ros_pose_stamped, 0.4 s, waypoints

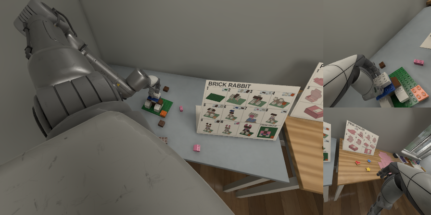R 589 -381 355, 0 0 -100, 100 -2 0, 104, tips 9 -10 133, 25 112 135, 7 113 135, -11 113 131. L 380 539 112, 1 2 -100, -86 -52 -2, 25, tips 15 -28 134, 26 -69 135, 8 -70 134, -11 -46 60. Base. Head 55 55. Camera 95 60 766, 33 47 -82, 82 -57 0
right_pose: {position: {x: 0.5887, y: -0.3810, z: 0.3548}, orientation: {x: -0.714, y: -0.700, z: 0.001, w: 0.000}}
right_gripper: {position: 0.1037}
right_thumb: {thumb_x: 0.0087, thumb_y: -0.0102, thumb_z: 0.1330}
right_index: {index_x: 0.0249, index_y: 0.1123, index_z: 0.1349}
right_middle: {middle_x: 0.0065, middle_y: 0.1127, middle_z: 0.1353}
right_ring: {ring_x: -0.0114, ring_y: 0.1131, ring_z: 0.1313}
left_pose: {position: {x: 0.3805, y: 0.5391, z: 0.1123}, orientation: {x: -0.871, y: 0.491, z: 0.000, w: 0.010}}
left_gripper: {position: 0.0250}
left_thumb: {thumb_x: 0.0149, thumb_y: -0.0283, thumb_z: 0.1337}
left_index: {index_x: 0.0262, index_y: -0.0692, index_z: 0.1346}
left_middle: {middle_x: 0.0075, middle_y: -0.0699, middle_z: 0.1343}
left_ring: {ring_x: -0.0108, ring_y: -0.0464, ring_z: 0.0601}
base: {forward: 0.0000, left: 0.0000, turn_left: 0.000}
head: {pan: 0.959, tilt: 0.961}

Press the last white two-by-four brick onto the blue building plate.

right_pose: {position: {x: 0.5883, y: -0.3812, z: 0.3550}, orientation: {x: -0.714, y: -0.700, z: 0.000, w: 0.001}}
left_pose: {position: {x: 0.3792, y: 0.5407, z: 0.1073}, orientation: {x: -0.871, y: 0.491, z: 0.000, w: 0.010}}
left_gripper: {position: 0.0100}
left_thumb: {thumb_x: 0.0201, thumb_y: -0.0724, thumb_z: 0.1136}
left_index: {index_x: 0.0223, index_y: -0.0481, index_z: 0.1267}
left_middle: {middle_x: 0.0059, middle_y: -0.0493, middle_z: 0.1253}
left_ring: {ring_x: -0.0108, ring_y: -0.0462, ring_z: 0.0604}
base: {forward: 0.0001, left: -0.0001, turn_left: 0.000}
